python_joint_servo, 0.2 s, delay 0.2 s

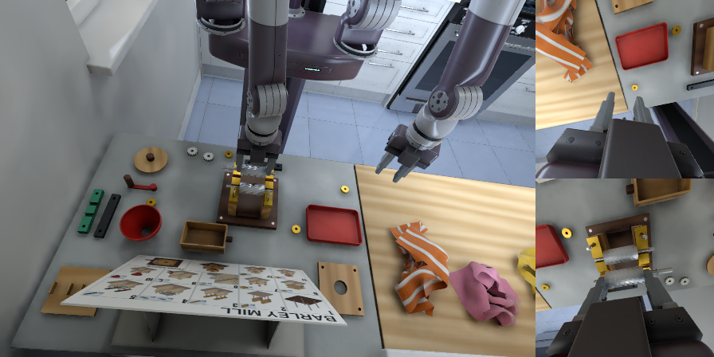R joints -22 26 40 91 0 24 22, 403 -52 156, 0 0 -100, 0 -100 0, 66. L joints 14 40 -8 124 1 24 -40, 409 278 218, 0 -1 -100, -42 -91 0, 36. Torso joints 773. Base. Camera 811 -82 716, -56 10 -83, -5 99 15
right.servo_j([-0.378, 0.447, 0.691, 1.590, 0.002, 0.415, 0.380])
right.gripper.move(0.066)
left.servo_j([0.252, 0.691, -0.132, 2.159, 0.014, 0.421, -0.701])
left.gripper.move(0.036)
torso.move(0.773)
base.move(0.000, 0.000, 0.000)

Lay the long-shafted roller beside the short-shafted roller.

right.servo_j([-0.380, 0.479, 0.702, 1.572, -0.004, 0.388, 0.385])
right.gripper.move(0.055)
left.servo_j([0.252, 0.690, -0.132, 2.160, 0.014, 0.419, -0.702])
